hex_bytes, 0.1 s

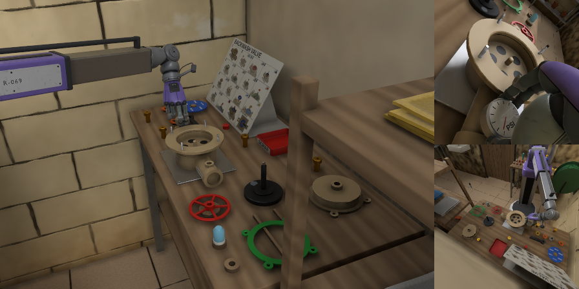R -149 595 1253, 1 100 1, 22 0 -98, 42, tips 15 18 122, 25 75 123, 6 74 123, -8 29 64, -17 31 57. Base. Camera 694, -2 49 87, 100 4 0

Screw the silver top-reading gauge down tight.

8007FF7FA8038029BFB70800800800800800800800800800800800800800800800800800800
